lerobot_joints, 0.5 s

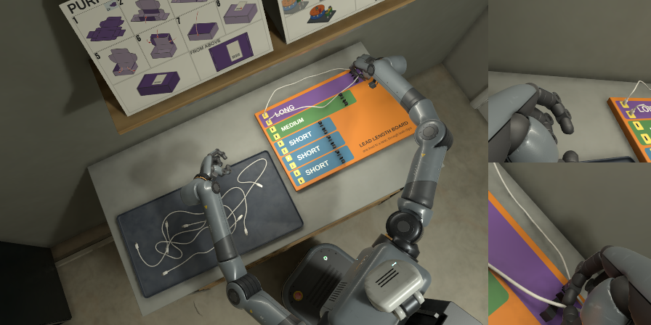R joints 73 94 -106 59 137 -32 -28, 520 -728 48, -1 -3 -100, 98 -21 0, 0, tips 18 38 108, 24 52 110, 6 44 67, -13 40 60. L joints 63 15 -30 58 77 -65 30, 693 -88 117, -41 -65 -64, -90 39 17, 9, tips 17 -29 108, 26 -65 109, 6 -44 75, -13 -40 67. Torso joints 589. Base. Camera 325 154 1508, 22 -19 -96, -78 -62 -5
{"right_j1.pos": 73.2, "right_j2.pos": 93.7, "right_j3.pos": -106.1, "right_j4.pos": 58.9, "right_j5.pos": 137.4, "right_j6.pos": -32.5, "right_j7.pos": -27.7, "right_grip.pos": 0, "right_thumb_x.pos": 17.7, "right_thumb_y.pos": 37.7, "right_thumb_z.pos": 108.4, "right_index_x.pos": 24.3, "right_index_y.pos": 52.0, "right_index_z.pos": 109.9, "right_middle_x.pos": 5.6, "right_middle_y.pos": 44.2, "right_middle_z.pos": 66.6, "right_ring_x.pos": -13.3, "right_ring_y.pos": 40.4, "right_ring_z.pos": 59.5, "left_j1.pos": 62.7, "left_j2.pos": 15.1, "left_j3.pos": -30.5, "left_j4.pos": 58.2, "left_j5.pos": 77.0, "left_j6.pos": -64.7, "left_j7.pos": 29.6, "left_grip.pos": 9, "left_thumb_x.pos": 17.3, "left_thumb_y.pos": -28.6, "left_thumb_z.pos": 107.6, "left_index_x.pos": 25.6, "left_index_y.pos": -64.7, "left_index_z.pos": 108.9, "left_middle_x.pos": 5.6, "left_middle_y.pos": -43.7, "left_middle_z.pos": 74.9, "left_ring_x.pos": -13.1, "left_ring_y.pos": -40.2, "left_ring_z.pos": 66.7, "t1.pos": 588.8, "forward.pos": 0.0, "left.pos": 0.0, "turn_left.pos": 0.0}

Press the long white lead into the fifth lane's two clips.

{"right_j1.pos": 75.1, "right_j2.pos": 95.0, "right_j3.pos": -106.2, "right_j4.pos": 60.1, "right_j5.pos": 135.1, "right_j6.pos": -33.6, "right_j7.pos": -25.9, "right_grip.pos": 0, "right_thumb_x.pos": 18.6, "right_thumb_y.pos": 46.7, "right_thumb_z.pos": 104.2, "right_index_x.pos": 23.4, "right_index_y.pos": 43.3, "right_index_z.pos": 104.7, "right_middle_x.pos": 5.6, "right_middle_y.pos": 45.2, "right_middle_z.pos": 63.6, "right_ring_x.pos": -13.4, "right_ring_y.pos": 42.3, "right_ring_z.pos": 56.3, "left_j1.pos": 62.7, "left_j2.pos": 15.1, "left_j3.pos": -30.5, "left_j4.pos": 58.3, "left_j5.pos": 77.0, "left_j6.pos": -64.7, "left_j7.pos": 29.7, "left_grip.pos": 10, "left_thumb_x.pos": 17.4, "left_thumb_y.pos": -28.7, "left_thumb_z.pos": 107.6, "left_index_x.pos": 25.9, "left_index_y.pos": -65.6, "left_index_z.pos": 109.0, "left_middle_x.pos": 5.6, "left_middle_y.pos": -43.9, "left_middle_z.pos": 74.9, "left_ring_x.pos": -13.2, "left_ring_y.pos": -40.2, "left_ring_z.pos": 66.2, "t1.pos": 588.8, "forward.pos": 0.0, "left.pos": 0.0, "turn_left.pos": 0.0}
